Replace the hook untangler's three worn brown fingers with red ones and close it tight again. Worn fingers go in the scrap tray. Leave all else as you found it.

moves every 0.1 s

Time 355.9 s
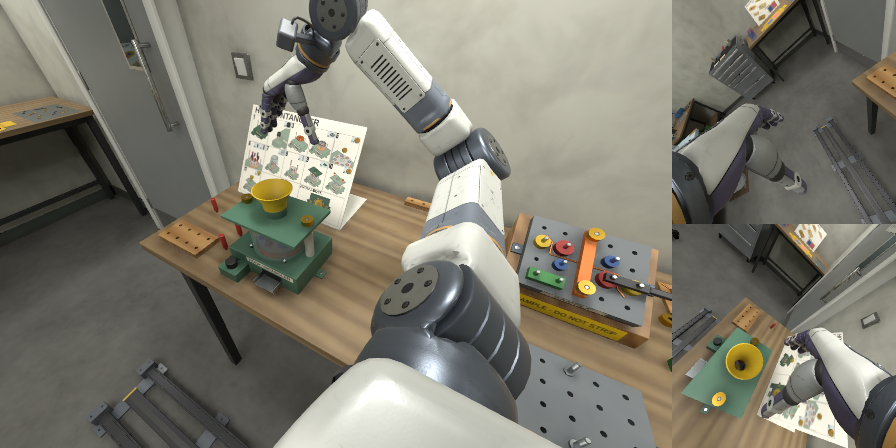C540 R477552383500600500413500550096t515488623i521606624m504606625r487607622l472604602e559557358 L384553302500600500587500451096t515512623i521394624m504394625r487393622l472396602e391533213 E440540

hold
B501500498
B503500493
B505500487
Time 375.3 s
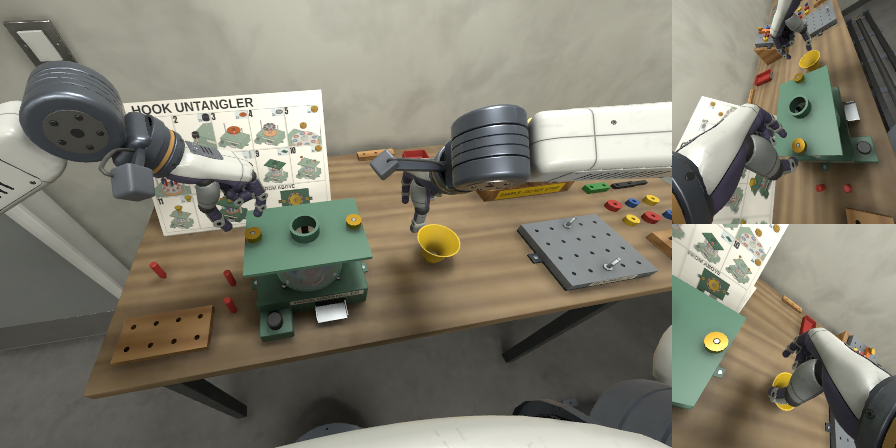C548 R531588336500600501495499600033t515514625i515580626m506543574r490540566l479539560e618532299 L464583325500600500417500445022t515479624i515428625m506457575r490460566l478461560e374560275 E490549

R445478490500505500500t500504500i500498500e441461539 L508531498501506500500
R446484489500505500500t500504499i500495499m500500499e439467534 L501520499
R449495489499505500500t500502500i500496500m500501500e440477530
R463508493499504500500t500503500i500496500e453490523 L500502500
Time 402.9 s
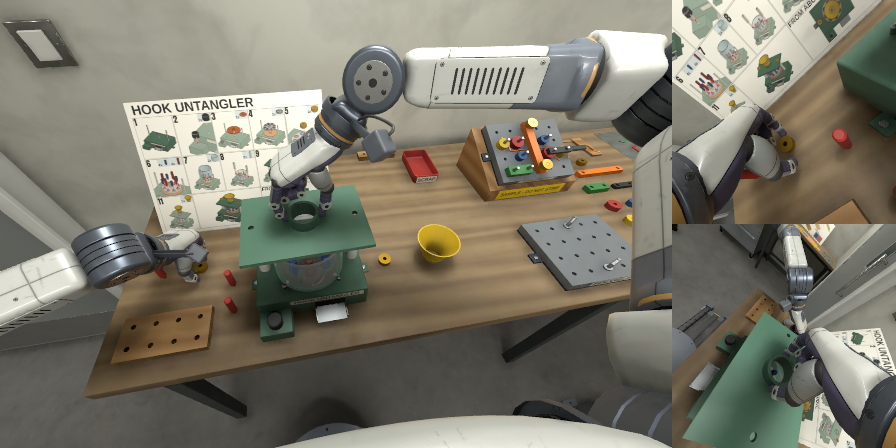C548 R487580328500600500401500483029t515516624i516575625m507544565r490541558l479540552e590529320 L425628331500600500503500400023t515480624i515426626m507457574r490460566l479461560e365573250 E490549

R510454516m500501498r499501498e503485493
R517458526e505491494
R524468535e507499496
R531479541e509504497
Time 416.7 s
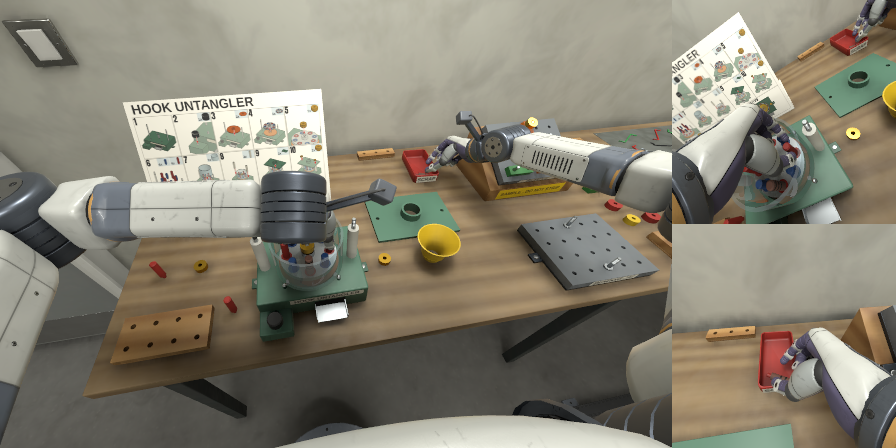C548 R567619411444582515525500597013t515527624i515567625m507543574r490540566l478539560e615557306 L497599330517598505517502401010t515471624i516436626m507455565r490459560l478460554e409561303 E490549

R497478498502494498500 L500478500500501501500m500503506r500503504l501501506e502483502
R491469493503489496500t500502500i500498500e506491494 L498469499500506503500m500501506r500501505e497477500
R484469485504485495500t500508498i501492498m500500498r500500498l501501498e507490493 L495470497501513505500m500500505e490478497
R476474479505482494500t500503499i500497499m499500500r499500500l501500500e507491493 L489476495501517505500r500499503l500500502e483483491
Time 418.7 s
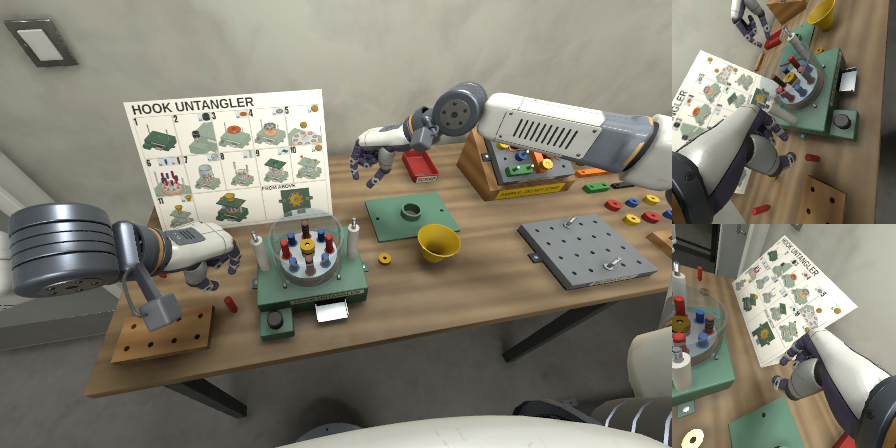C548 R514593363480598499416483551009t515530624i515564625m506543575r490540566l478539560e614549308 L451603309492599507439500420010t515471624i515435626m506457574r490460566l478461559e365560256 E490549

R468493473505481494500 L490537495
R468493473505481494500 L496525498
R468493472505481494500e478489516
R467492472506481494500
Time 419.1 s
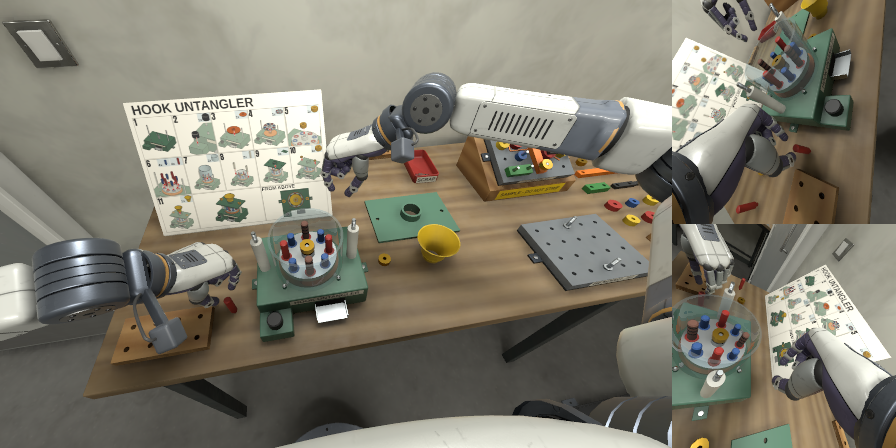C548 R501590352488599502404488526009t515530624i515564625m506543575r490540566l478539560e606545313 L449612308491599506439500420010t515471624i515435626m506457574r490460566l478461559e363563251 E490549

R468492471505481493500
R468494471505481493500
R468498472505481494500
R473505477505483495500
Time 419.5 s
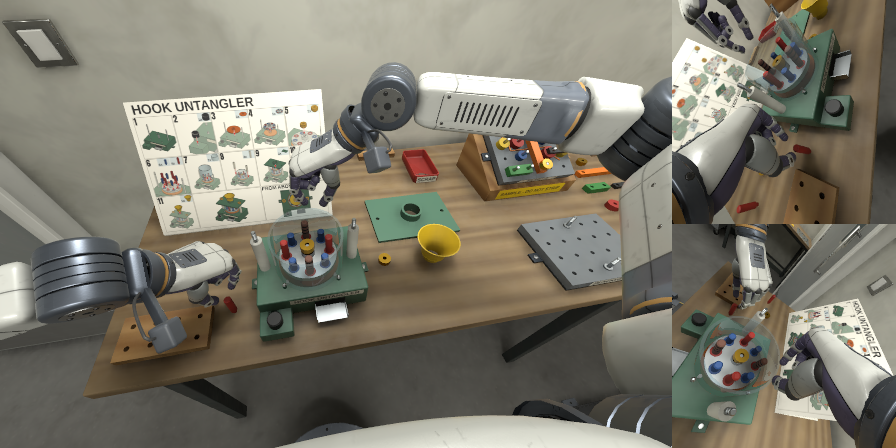C548 R488589341496600507400496499009t515530624i515564625m506543575r490540566l478539560e595542320 L450612308491599506439500420010t515471624i515435626m506457574r490460566l478461559e363563251 E490549

R481512483504486496500e480498510
R491512491502491497500
R497507496
hold
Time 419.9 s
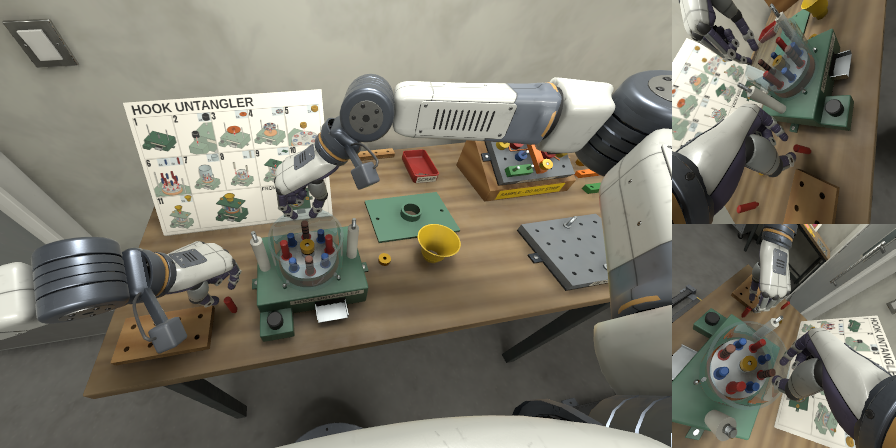C548 R485592338499600510401500489009t515530624i515564625m506543575r490540566l478539560e589541323 L450612308491599506439500420010t515471624i515435626m506457574r490460566l478461559e363563251 E490549

hold
hold
R499505501 L500505499
R499510501 L501510499
R499514501 L501514499
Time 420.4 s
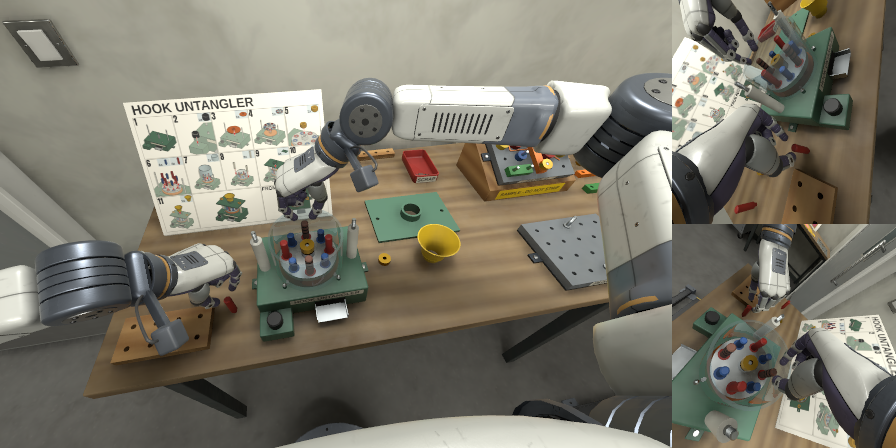C548 R485594338499600510401500489009t515530624i515564625m506543575r490540566l478539560e589543323 L450613308491599507440500420010t515471624i515435626m506457574r490460566l478461559e363564251 E490549

R499513500 L501514500
R500510500 L500510500
R500506500501500500500t500505500i501496500 L500506500t500496500i501506500
R500504500 L500504500
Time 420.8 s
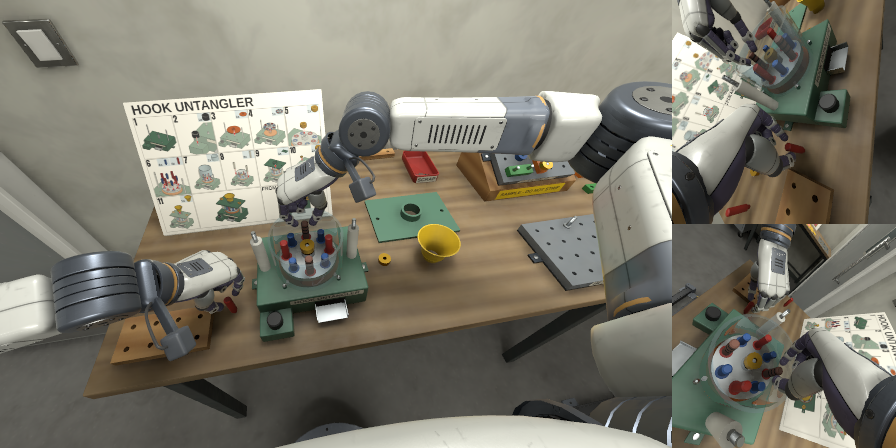C548 R485598338499599510401500489008t515530624i515564625m506543575r490540566l478539560e589545324 L450618308491599506439500420009t515471624i515436626m506457574r490460566l478461559e363566251 E490549

R500503500i500496500 L500503500i501506500
R500502500t500504500i500496500 Lt500497500i501506500
Rt500501500i500498500 Lt500497500i500506500
Rt501508497i501493497m500500498r500500499l501500499 Lt500497499i500505498
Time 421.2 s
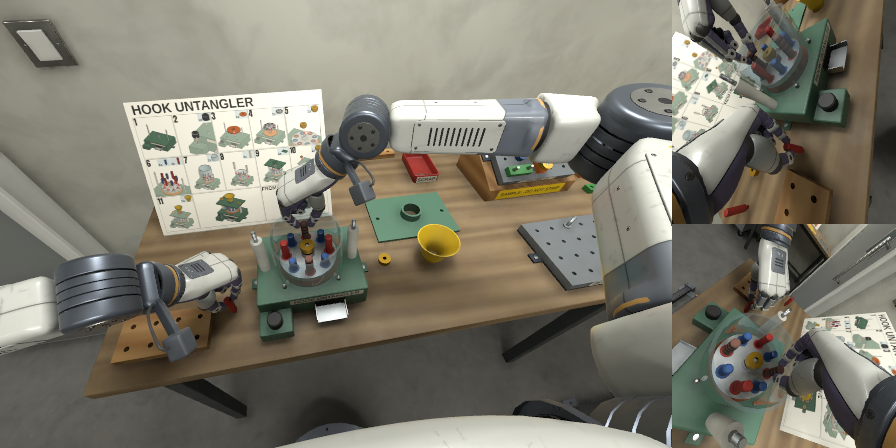C548 R485599338499599511401500489003t515534625i516560626m506543575r490540566l478539560e589545324 L450618308491599507439500420003t515468624i516442627m506457574r490460566l478461559e363566251 E490549

Rt501514495i502487495m500500497r500500497l501500497 Lt501491497i501510496m500500498r500500498l501500498
Rt502516494i503485494m500500497 Lt502484494i503515493m501500497r500500497
R500499500t501515495m500500497r500500497l501500497 L500492500500502500500t502483494l501500497
R500497500m500500497r500500497l501501497 L500477500500504500500t502483495i503516494m500500497r500500497
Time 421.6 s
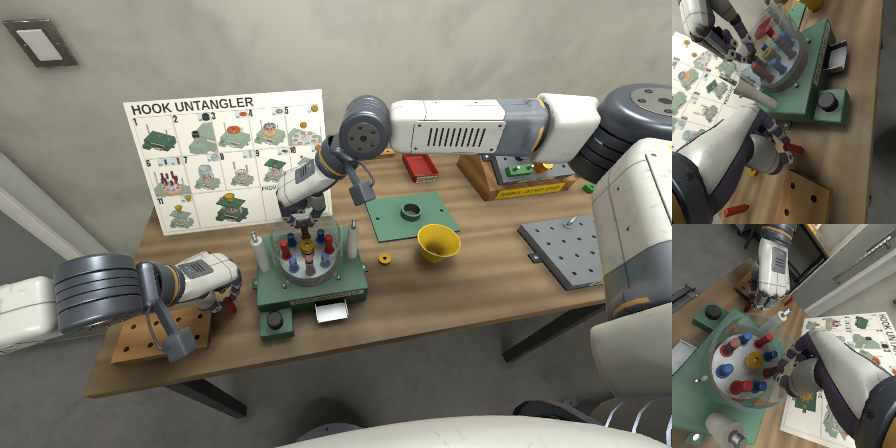C548 R485599338499599510401500489001t515536624i517559625m507544571r490540563l479539557e589545324 L450618308491599506439500421001t515466624i516443625m507456572r490460563l479461557e363566251 E490549

R500495500m500500497 L502461501500507500500m500500497r500500497l501500498
R500492500m500500497r500500497l500500498 L503451502500510500500m500500497r500500497l500500498
R501483500t503515495m500500497r500501497l500500498 L506447505500512500500t501485495i502517493m500500497r500500497l500500498
R501469500501500500500 L509447508500513500500e503475515
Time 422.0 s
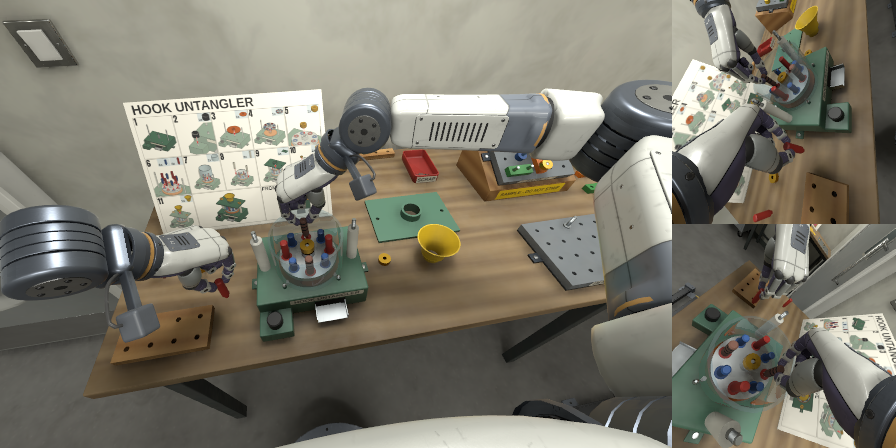C548 R485595338499599510401500489000t514536624i517559625m507544567r490540559l479540554e589544324 L451600309492599508430500429001t515466624i516443626m506456568r490460560l479460554e363558252 E490549

R507458502503501500500m500500497r500501498l500501498e507477493 L513450511500513500500m500500497r500499497l500499498
R518452505506502500500 L517452515500513500500
R531455509507503499500 L523456519499513500500m500500497l500499498
R542463513507503499500m500501498r500501499l500501499 L530462525499513500500
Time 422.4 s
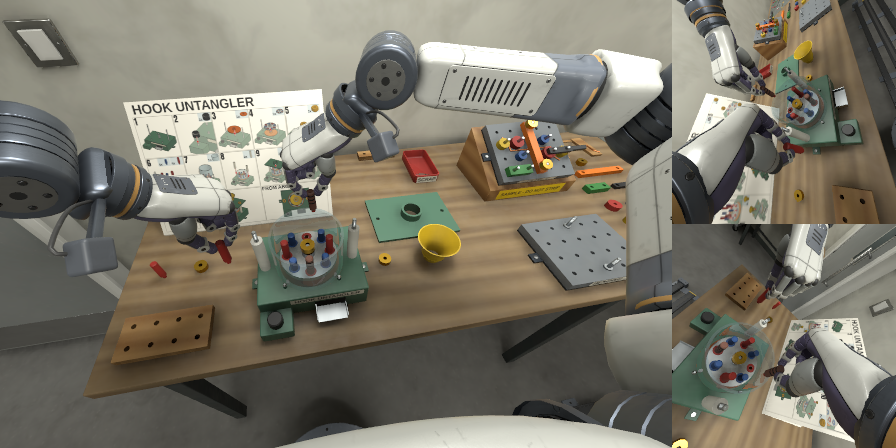C548 R491578340499598517400501491000t514536624i517559625m507544565r490541557l479541552e595535319 L458581315494599509418500443001t515466624i516443625m507456565r490459557l478459552e368549263 E490549

R549474519507503500500 L535471530500512500500m500499498r500499499l500499499
R552483523508503500500e538502474 L538480533500512500500
R553490526508503500500t504515495r499501499e535506474 L539488534500513500500
R552495527508503499500e531508475 L540496535500513500500m500500499r499499499
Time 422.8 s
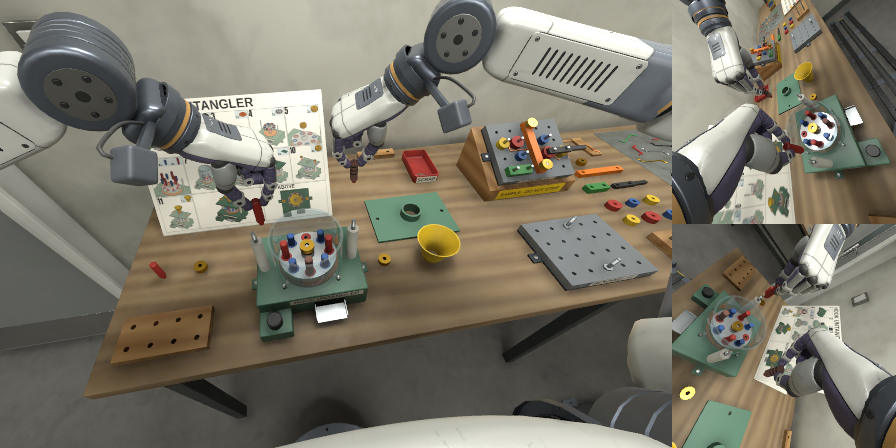C548 R511570349500596528400501496001t515536624i517559625m507545563r490542556l478541551e609536309 L472571327495599509409499458002t515466624i516443625m507455563r490459557l478459551e380546281 E490549

R551500531507504499500e527511477 L536510532501512500500
R549504534507504499500e522511480 L530527526501512500500
R547506537507503500500e518512483 L519541518501511500500
R544508538508503500500e514511486 L509548509501508500500
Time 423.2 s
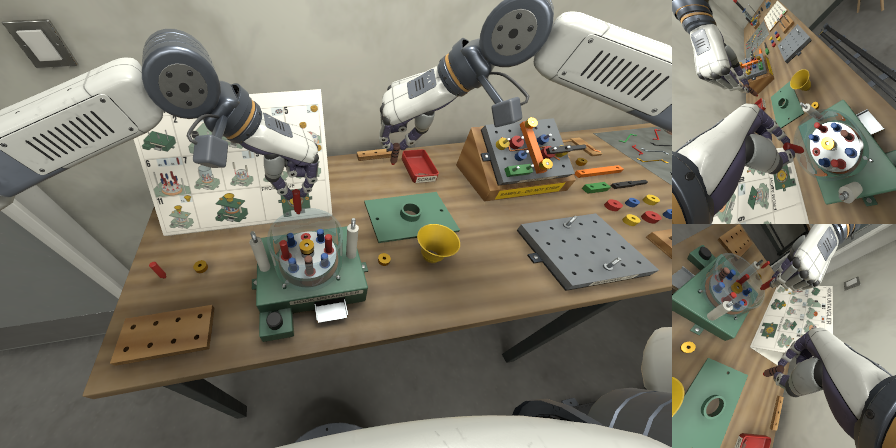C548 R531570362502593537400502500001t515536624i517559625m507545563r490542556l478542551e618540301 L484580337496599510403499474002t515466624i516443625m507455563r490458556l478458551e391550293 E490549

R541509541508503499500 L502545503500505500500
R538511542508503499500 L500535499
R536513545508503500500 L499522499
R534515546508503500500 L500510500
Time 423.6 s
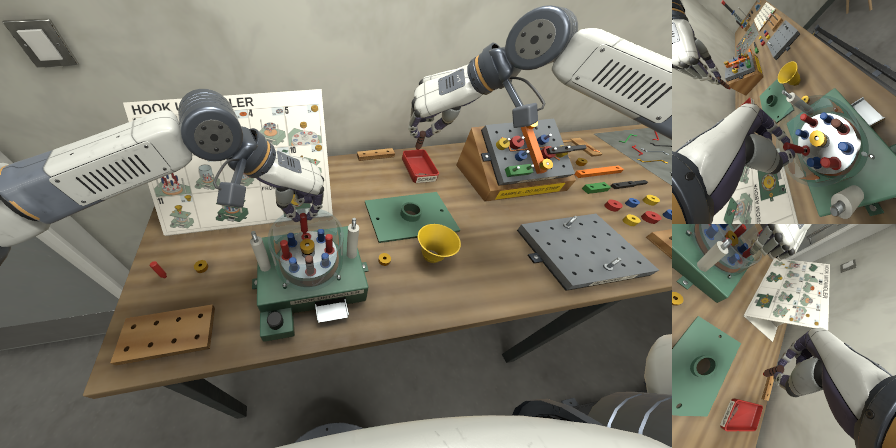C548 R547574380504588546400502505001t515536624i517559625m507545563r490542556l478542551e621545299 L485594338497599510402499478002t515466624i516443625m507455563r490458556l478458551e391558293 E490549

R531517548508503499500
R528519549508503499500e491506512
R524522549508504499500 L499500500
R522525550509504500500
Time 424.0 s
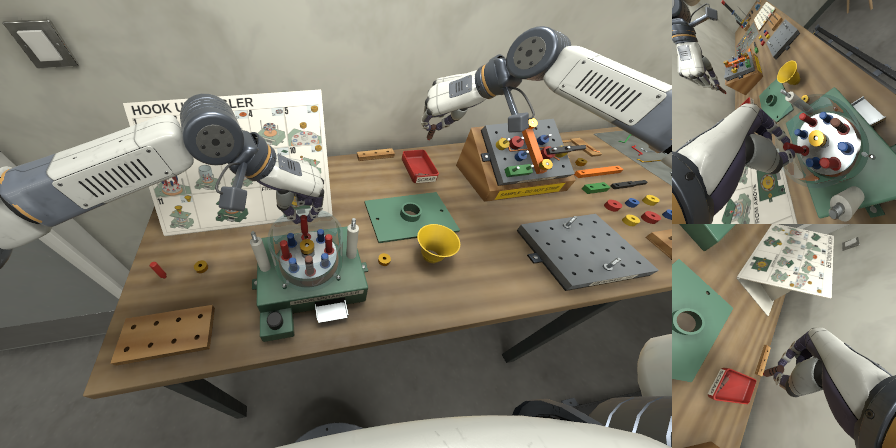C548 R558582400507583555400502509001t515536624i517559625m507545563r490542556l478542551e618548303 L485595338497599511402499478002t515466624i516443625m507455563r490458556l478458551e391559293 E490549

R518530548508503500500
R515535545508503500500t504515495r500501500
R512541541508503499500
R509547535509503499500e483522513
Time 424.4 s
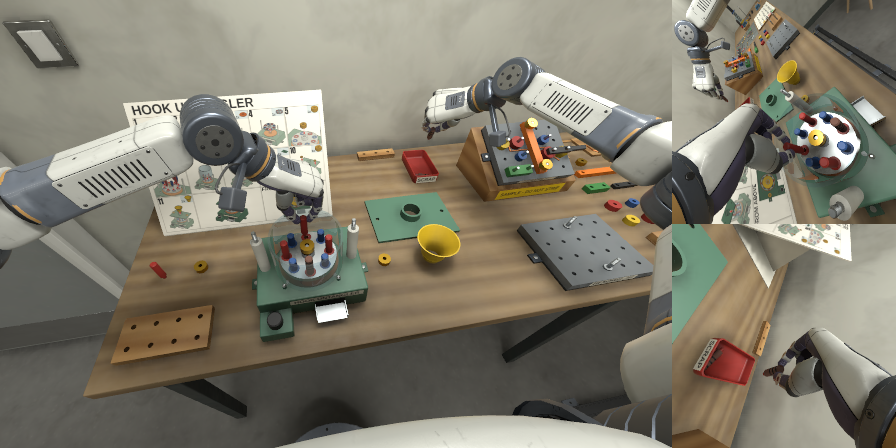C548 R565595418510577563401501514001t516536624i517559625m507545563r490543556l478542551e611556310 L485595338497599511402499478002t515466624i516443625m507455563r490458556l478458551e391559292 E490549

R505547525508503500500
R503541514506503500500
R501529506504502500500
R499514501
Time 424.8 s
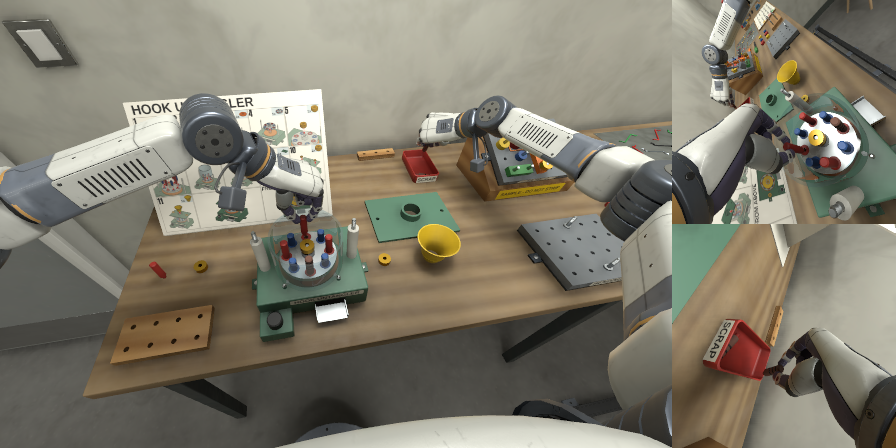C548 R567611425512571569402500517001t517536624i517559625m507545563r490543556l478542551e607564313 L485595338497599511402499478002t515466624i516443625m507455563r490458556l478458551e391559292 E490549

hold
hold
R500500500
R500502500 L500501500
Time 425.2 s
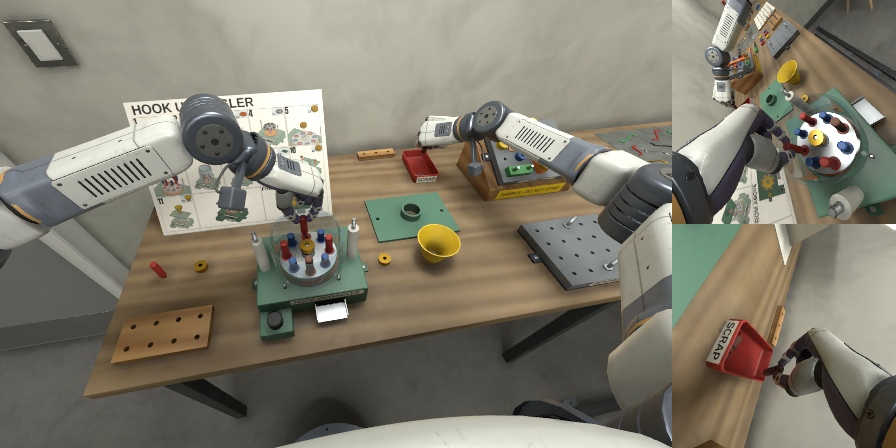C548 R567612425512571569402500517001t517536624i517559625m507545563r490543556l478542551e607564313 L485595338497599511402499478002t515466624i516443625m507455563r490458556l478458551e391559293 E490549

R500509500 L501503500
R500517501 L502505500
R500518501 L502504500
R500513501
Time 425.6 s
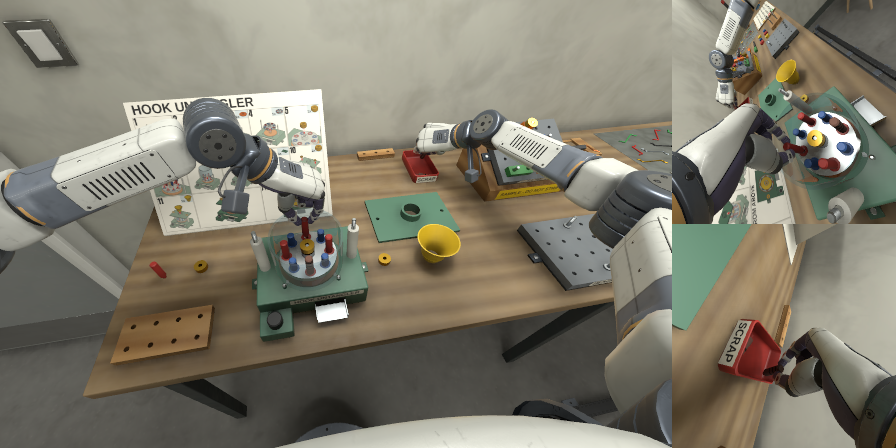C548 R567618426512571569402500517001t517536624i517559625m507545563r490543556l478542551e606567313 L485597338497599511402499478002t515466624i516443625m507455563r490458556l478458551e391560293 E490549

R500506500
R500502499501500500500
L500500500
R500500500
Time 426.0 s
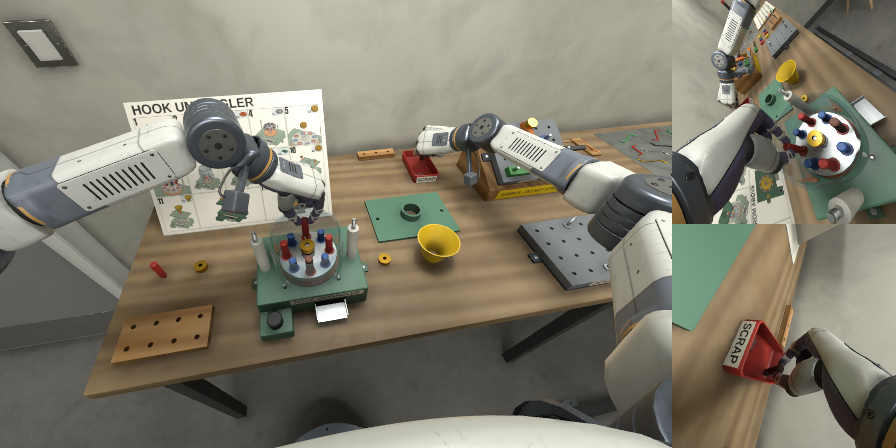C548 R567619425513570570402500517001t517536624i517559625m507545563r490543556l478542551e606568313 L485597338497599511402499478002t515466624i516443625m507455563r490458556l478458551e391560293 E490549

hold
hold
Rt502511496i501489496
Rt501504499i500496499 L500502500
Rt500499500i500501500 L500504500
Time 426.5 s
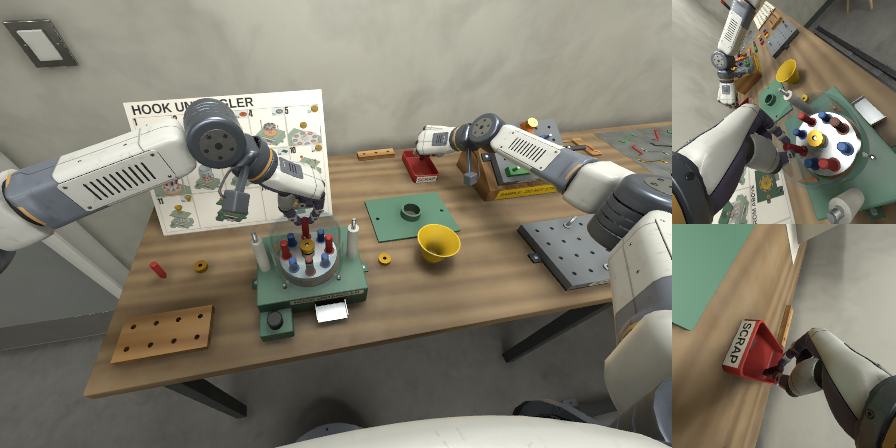C548 R567619426512570570402500517002t517535624i517559625m507545563r490543556l478542551e606568313 L485597338497599511402499478002t515466624i516443625m507455563r490458556l478458551e391560293 E490549

Rt500497500i500503500 L500506500
Rt500496500i500504500 L500506500
L500506500
Rt500496500m500499503r500499502l500499501 L500504500
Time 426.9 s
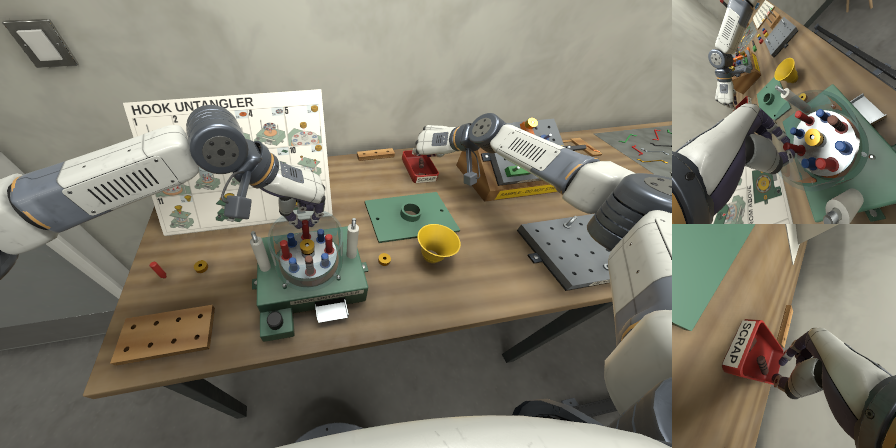C548 R567619426512570570402500517007t517532624i517564625m507545563r490543556l478542551e606568313 L485599338497599511402499478002t515466624i516443625m507455563r490458556l478458551e391561293 E490549

Rt499496500i499502500m500500506r500500504l501497503
Rm500500506r500499504l501498505
Rt499498500m500500506l500499503
Rt499499500i499501500m500500502r500497504l500500502
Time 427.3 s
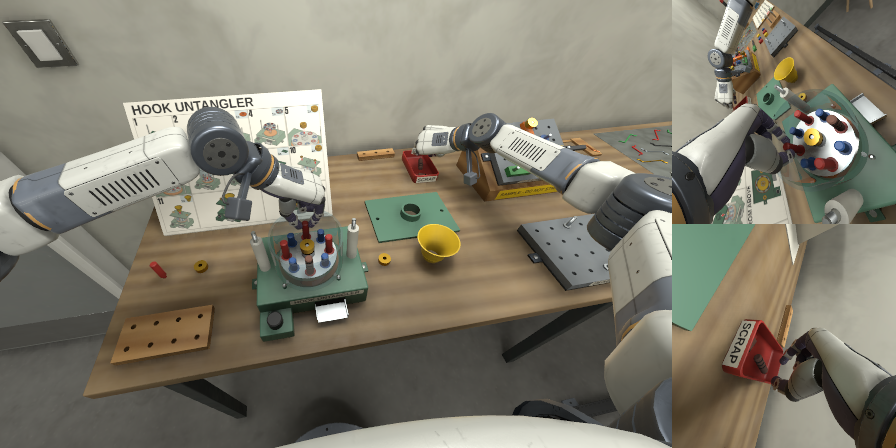C548 R567619426512570570402500517012t516528624i516566625m507544570r490542560l479539555e606568313 L485599338497599511402499478002t515466624i516443625m507455563r490458556l478458551e391561293 E490549

Rm500500502r500498505l500501503
Rm500500502
Rl500500503 L500501500
Rm499500502r500500501
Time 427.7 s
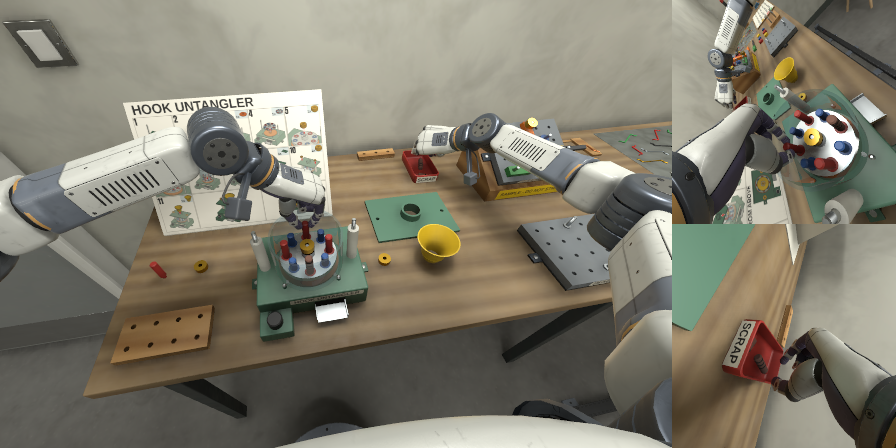C548 R567619426512570570402500517013t515527624i515566625m507544572r490540565l478540558e606568313 L485599338497599511402499478002t515466624i516443625m507455563r490458556l478458551e391561293 E490549

Rl501500501
Rm500500502l501500501
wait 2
Lt500492498i502509497
Lt501500500i500501500
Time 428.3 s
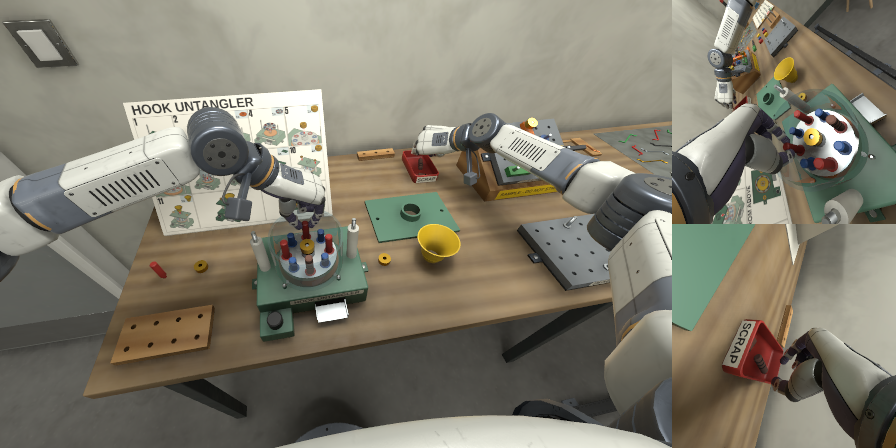C548 R567619426512570570402500517013t515527624i515566625m507544574r490540566l479539560e606568313 L485600338497599511402499478002t515466624i516443625m507455563r490458556l478458551e391561293 E490549

Lt500502500i500498500
Lt500504500i499496500
Lt500505500i499493500m500500502r500501502l500501501
Li499493500m500503504r501503503l500501504
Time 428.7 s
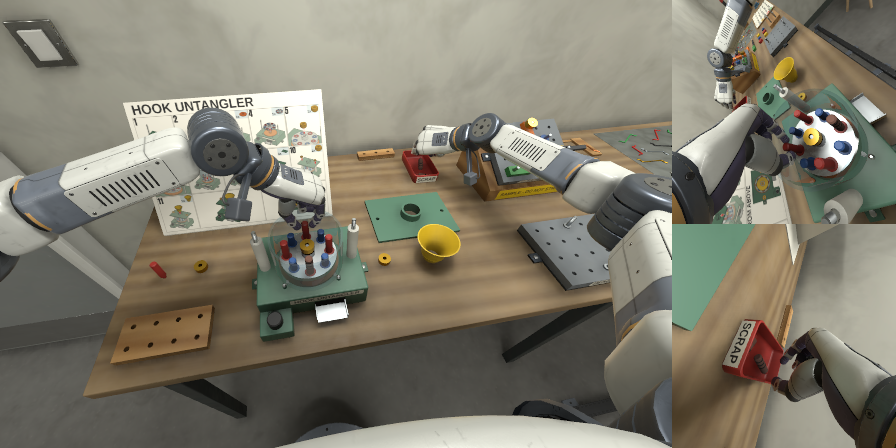C548 R567619426512570570402500517013t515527624i515566625m507544574r490540566l479539560e606568313 L485600338497599511402499478008t515470624i515439626m507455563r490458556l478459551e391561293 E490549

Lt500501500i500496500m500501507r500501506l500501503
Lm500500504r500500504l501501505
R499492499499500500500 L500491500m500500503r500500503l501501504
R497477497497499500500 L499476500i500501500m500500502r500500502l501501504
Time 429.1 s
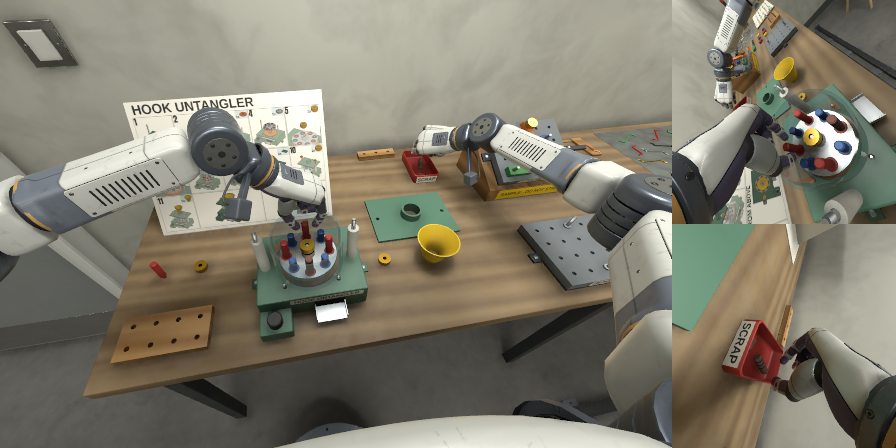C548 R567618425512571570402500517013t515527624i515566625m507544574r490540566l479539560e606568313 L485599338497599510402499478011t515472624i515434626m507457569r490460562l478460557e391561293 E490549

R491465488494498500500t500501500i500499500e508475497 L489468499499500499500r500500502
R482464475491497500500t500507499i501493499m500500498r500500499l500500499e511471496 L471473496497501499500m500500502r500500502
R475470465490497500500t500502500i500498500m499500500r500501500l500499500e514472492 L455487495495501499500m500500502r500500502l500500501e473495476
R469477459489496500500t500508498i501492498m500500498r500501498l500500498 L446501494494501499500m500500502r500500502
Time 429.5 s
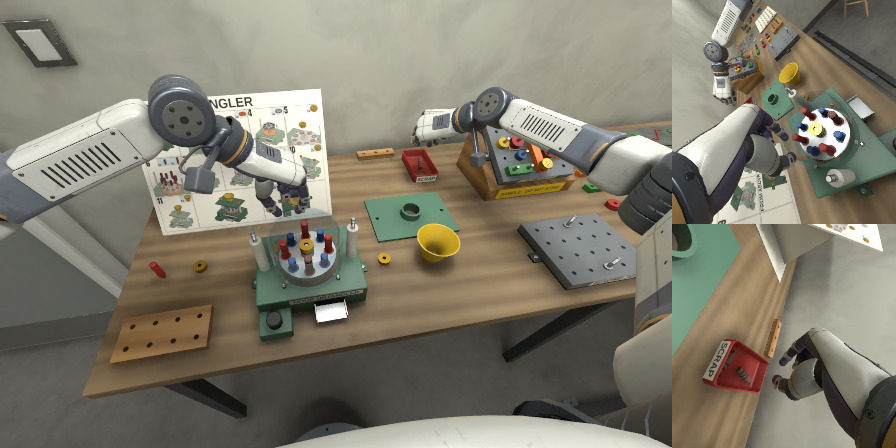C548 R561605417510577562401502514007t516531624i516562625m506544573r490540565l479539559e610557311 L476589337498600507402500479010t515472624i515435626m507457571r490460564l479461559e385557288 E490549

R468483458489496500500t500501500i500499500m500500501r500500501l501500500 L445512494494501499500m499500502
R468487458489497500500t500506498i500493498m500500498r500500499l500501499 L446518494494501499500m499500502
R468488457489497500500t500495501i499505501m500500501r500500501l500500501 L447519494494501499500m500499502
R468488456488496500500r500500501 L446519494495501499500m500499501e480507470
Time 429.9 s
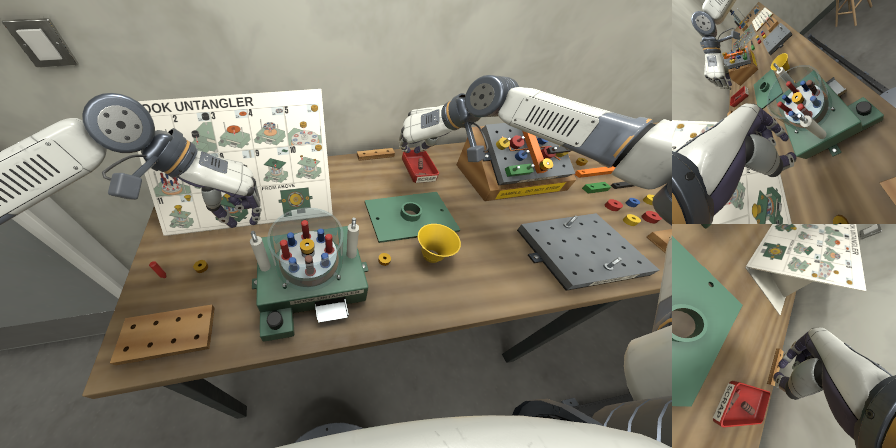C548 R548599399508586551400503509001t516535623i516558624m506544573r490540565l478539559e613552308 L454594334500600499402500480010t515472624i515435626m506457574r490460566l479461560e375561275 E490549

R467488456488496500500 L446519494495501499500e483505472
R467488457489496500500 L446519494495501499500e485504473
R467489457489497500500 L447520494494501499500e488506476
R467489457489497501500 L447519494494501499500e490504479
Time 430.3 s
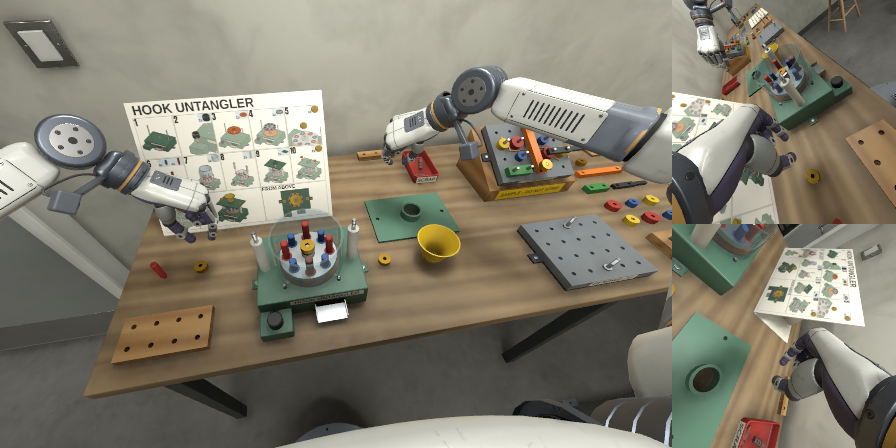C548 R535595382506592538400505504009t515529624i515564625m506544574r490540566l478539559e614548308 L433603332502600493402500482011t515472624i515435626m506456574r490460566l479461560e368564264 E490549

R467488457488496501500 L447519494495501499500e492504482
R468488457488496500500 L447519494495501500500e493501484
R468488457489496500500 L452517495495501500500
R467488457489497500500 L460514496496501500500
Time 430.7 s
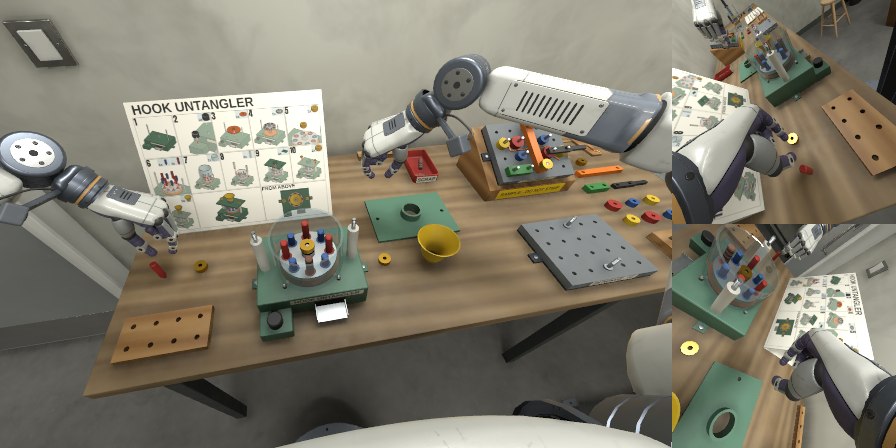C548 R522590364504597524400504498010t515529624i515564625m506544574r490540566l478539559e611544310 L412610329503599486401500483011t515472624i515435626m506456574r490460566l479461560e366564258 E490549

R467488458489497500500e488490509 L474509497497501500500i500499500
R467488457489496500500e486489510 L487504498
R468489457489496500500e485489510
R468489456489496501500e482491511
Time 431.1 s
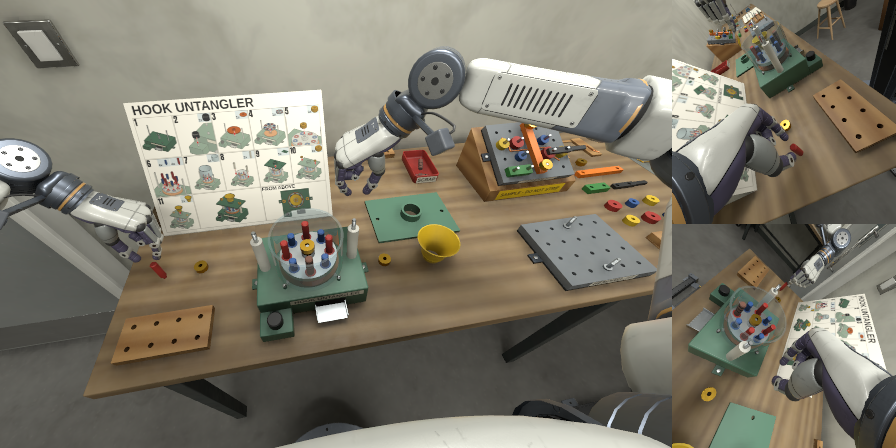C548 R509586346503600509400504492010t515529624i515564625m506544574r490540566l478539559e605540313 L405612328503598483401500484011t515472624i516434626m506456574r490460566l479461560e365565257 E490549

R468491457489497501500e481491511
R467493457489497500500
R467500457489497500500
R468509459489496500500
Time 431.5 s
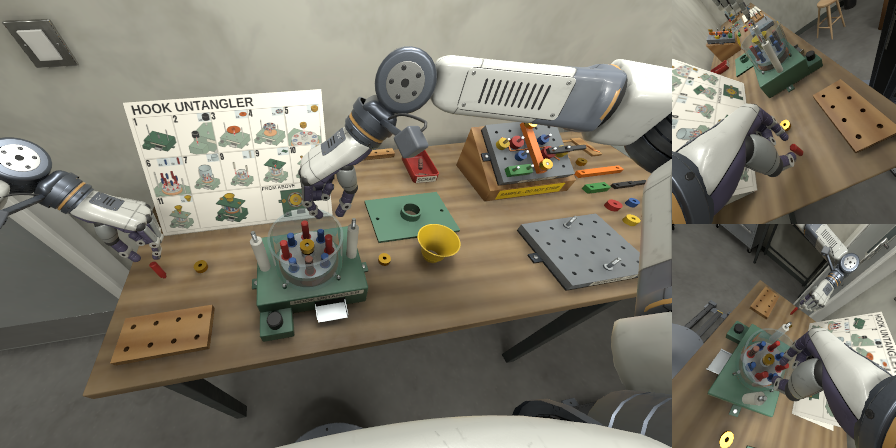C548 R496583328503600495401502488010t515529624i515564625m506544574r490540566l478539559e597537318 L405612328503598483401500484011t515472624i516434626m506456574r490460566l479461560e365565257 E490549

R475518467490497501500
R485525480492498501500
R493522491494498500500
R498513497497499500500 L501500500
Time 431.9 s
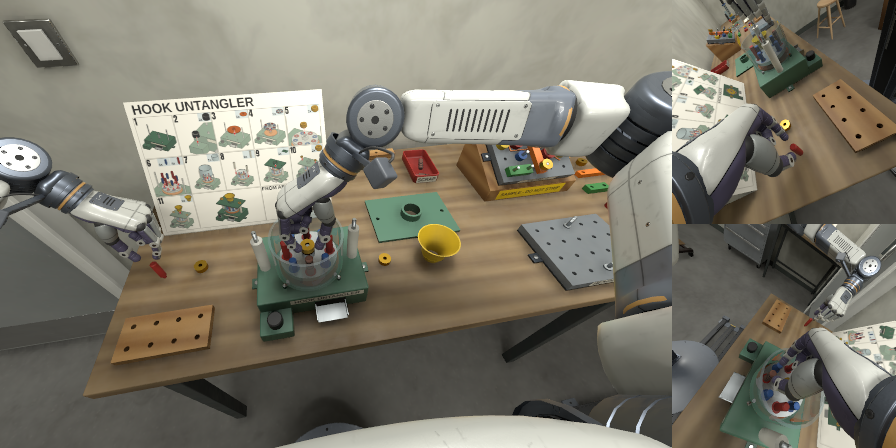C548 R488591318503599483401500484010t515529624i515564625m506544574r490540566l478539559e591542322 L405612328503599483401500484011t515472624i516434626m506456574r490460566l479461560e365565257 E490549

hold
hold
hold
hold
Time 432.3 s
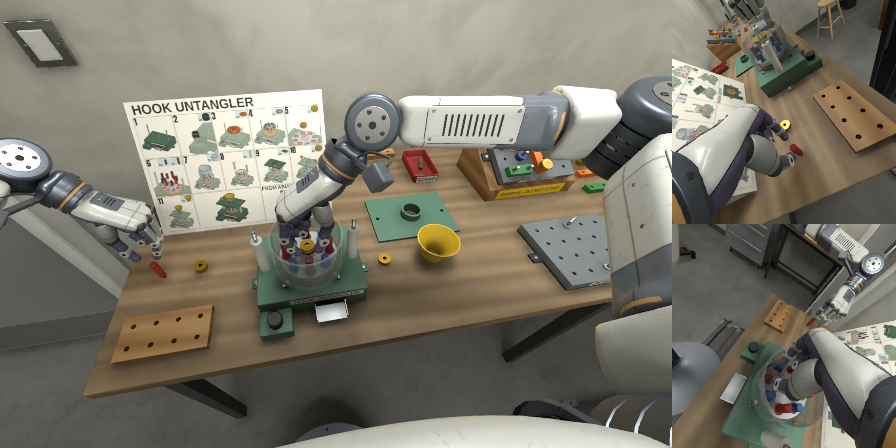C548 R488592318503598483401500484010t515529624i515564625m506544574r490540566l478539559e591543323 L406612328503599483401500484011t515472624i516434626m506456574r490460566l479461560e365565257 E490549

R500505500e499498500 L502502499
R499510500 L503503498
R499513500 L502506498
R500513500 L501509499
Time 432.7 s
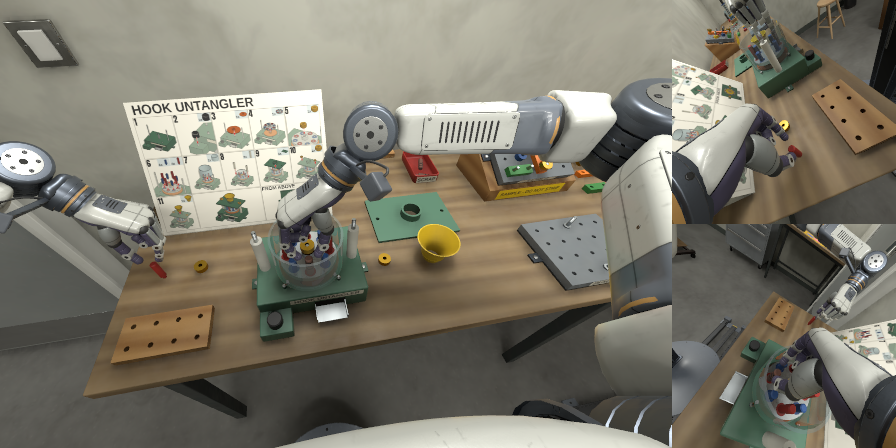C548 R488596318503598483401500484010t515529624i515564625m506544574r490540566l478539559e591543323 L406614328503599483401500484011t515472624i516434626m506456574r490460566l479461560e365565256 E490549

R500510500 L500512500
R500506500t499504501i500497501 L500512500t500496500i500506500
R500504500 L500510500
R500503500t500504500i501496500 L500506500t500496500i500507499
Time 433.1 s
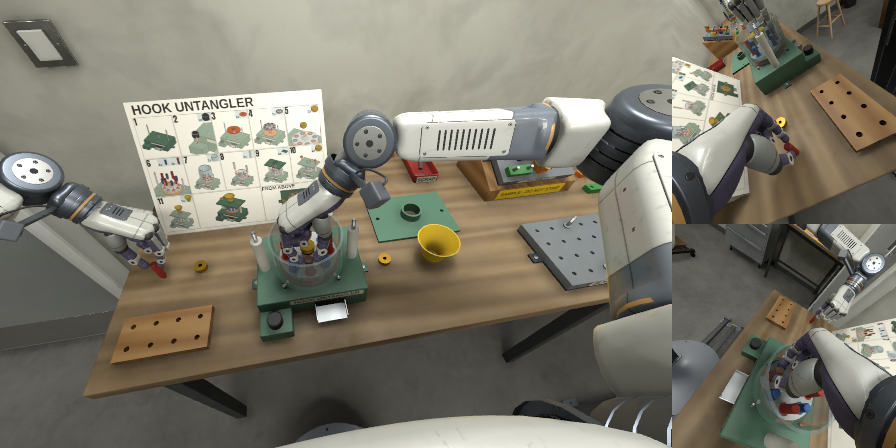C548 R488599318503598483401500484005t515532625i515562626m506544574r490540566l478539559e591545323 L406618328503598483401500484005t515468624i516439626m506456574r490460566l479461560e365567256 E490549

Rt500506500i501493500 L500503500t500496500i501507500
Rt500506500 Lt500496500
Rt500503499i500497499 Lt500497499i500504499
Rt501509496i501491496m500500498r500500498l501500499 L500501500t501490497i502510496m500500497r500500498l500500498
